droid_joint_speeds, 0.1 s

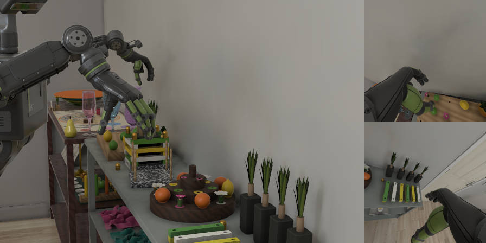R joints 78 86 -51 109 -103 85 -147, 431 -452 318, 0 0 -100, 98 -22 0, 96, tips 15 -12 123, 21 106 124, 4 106 125, -13 107 122, -28 104 102. L joints 87 103 -71 101 59 -72 56, 375 652 300, 19 9 -98, -56 -81 -19, 50, tips 15 -14 124, 24 -79 125, 6 -79 125, -10 -40 66, -21 -39 60. Torso joints 421. Base. Camera 584 -1655 580, -2 98 -19, 100 2 1

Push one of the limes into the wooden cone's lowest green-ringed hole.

[0.00, 0.00, 0.01, -0.01, 0.00, 0.01, -0.01, 0.00, 0.000, 0.000, 0.000, 0.000, 0.000, 0.000, 0.000, 0.000, 0.000, 0.000, 0.000, 0.000, 0.000, 0.000, 0.000, -0.18, 0.04, -0.45, -0.47, -0.04, 0.75, 0.01, 0.48, 0.000, 0.000, 0.000, 0.000, 0.000, 0.000, 0.000, 0.000, 0.000, 0.000, 0.000, 0.000, 0.000, 0.000, 0.000, -0.004, 0.000, 0.000, 0.00]
